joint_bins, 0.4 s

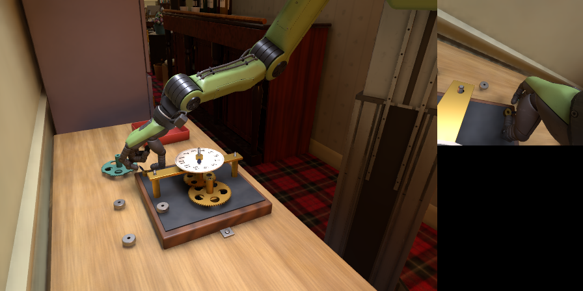R joints 7 27 78 -59 49, 499 -427 45, 0 0 -100, 70 -72 0, 16, tips 17 25 106, 17 69 107, 6 43 74, -10 40 66. Torso joints 819. Base. Camera 848 127 430, -67 -59 -44, -67 75 1

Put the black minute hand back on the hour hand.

129 127 119 137 125 41 128 128 128 128 128 128 128 128 128 128 128 128 128 128 128 128
